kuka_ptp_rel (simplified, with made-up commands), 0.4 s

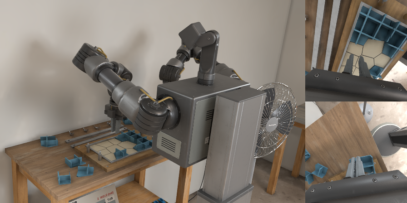R joints 114 16 -117 136 -67 5 -50, 372 -179 86, 2 -13 -99, -96 26 -5, 3. L joints 111 5 -118 102 -61 15 -76, 492 58 84, 0 1 -100, -99 -15 -1, 17. Torso joints 710. Base. Camera -739 1078 808, 66 -67 -33, -69 -72 8

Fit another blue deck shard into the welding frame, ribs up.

R: PTP_REL {A1 -1.93, A2 -11.50, A3 5.85, A4 -9.39, A5 2.46, A6 2.28, A7 52.31}
R: GRIP(0.0)
L: PTP_REL {A1 2.04, A2 16.58, A3 -2.16, A4 15.34, A5 -1.49, A6 -5.59, A7 13.26}
